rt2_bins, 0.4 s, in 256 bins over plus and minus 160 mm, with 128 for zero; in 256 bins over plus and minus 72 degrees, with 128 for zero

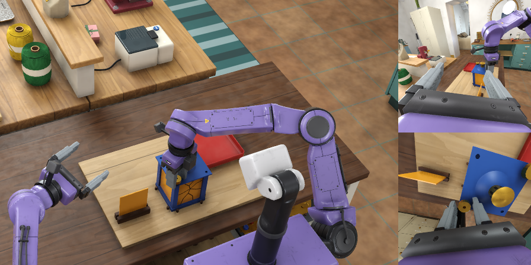R 432 20 155, 0 0 -100, 41 -91 0, 38. L 457 266 308, 43 -90 -7, -87 -40 -29, 94. Camera -581 657 1566, 58 -39 -71, -47 -88 10

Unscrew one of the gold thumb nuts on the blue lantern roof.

0 128 128 128 128 128 45 153 128 128 128 128 128 128 0
